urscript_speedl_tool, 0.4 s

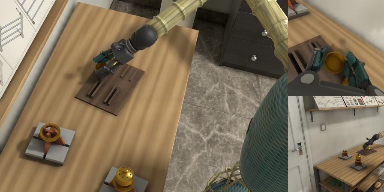R -18 1401 1291, -72 68 -15, -21 0 98, 57. Base. Camera 1473, 9 77 63, 99 -11 0

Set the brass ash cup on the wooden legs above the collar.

speedl(in_tool([0.154, -0.172, 0.036, 0.04, 0.00, -0.02]), a=5)
rq_move(155)
set_base([0.000, 0.000, 0.000])
